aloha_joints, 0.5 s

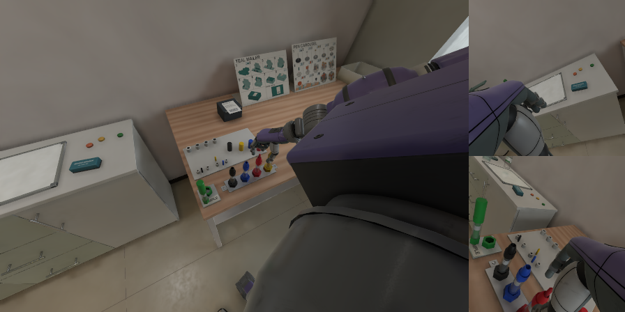R joints 61 111 -88 127 51 -6 34, 294 -384 138, 6 11 -99, 97 21 8, 28, tips 15 17 124, 15 77 126, 6 44 74, -10 40 66. L joints 96 60 -38 117 73 -106 44, 447 265 445, 0 0 -100, -100 0 0, 96, tips 15 12 123, 21 -106 124, 4 -106 125, -13 -107 122. Torso joints 497. Base. Head -45 50. Camera 103 -54 578, 45 -45 -77, -71 -71 0
[1.667, 1.049, -0.665, 2.044, 1.280, -1.852, 0.772, 1.00, 0.015, 0.012, 0.123, 0.021, -0.106, 0.124, 0.004, -0.106, 0.125, -0.013, -0.107, 0.122, 1.059, 1.932, -1.536, 2.218, 0.895, -0.112, 0.602, 0.30, 0.015, 0.017, 0.124, 0.015, 0.077, 0.126, 0.006, 0.044, 0.074, -0.010, 0.040, 0.066, 0.497, 0.000, 0.000, 0.000, -0.785, 0.873]

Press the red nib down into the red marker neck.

[1.667, 1.048, -0.666, 2.043, 1.279, -1.852, 0.772, 1.00, 0.015, 0.012, 0.123, 0.021, -0.106, 0.124, 0.004, -0.106, 0.125, -0.013, -0.107, 0.122, 1.202, 1.883, -1.705, 2.176, 0.803, -0.107, 0.646, 0.29, 0.015, 0.017, 0.125, 0.015, 0.077, 0.126, 0.006, 0.043, 0.074, -0.010, 0.040, 0.065, 0.497, 0.000, 0.000, 0.000, -0.785, 0.873]
